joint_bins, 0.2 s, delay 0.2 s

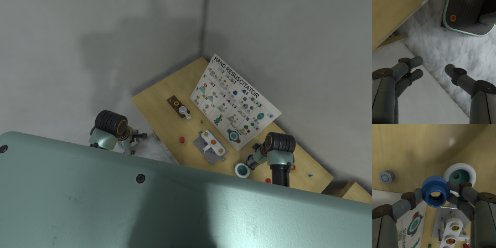R joints -15 5 109 4 -94 -149, 333 -258 823, 0 0 -100, -87 50 0, 36, tips 0 -26 145, 12 28 146, -12 27 146. L joints -27 15 128 13 -100 19, 271 277 885, 0 0 -100, -99 -17 0, 34, tips 0 26 145, 12 -25 147, -12 -25 146. Torso joints 834. Base. Camera 110 12 1573, 41 8 -91, 20 -98 0

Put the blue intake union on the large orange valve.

128 128 127 128 129 128 44 128 128 128 128 128 128 128 128 128 128 127 127 127 129 127 69 128 128 128 128 128 128 128 128 128 133 128 128 128
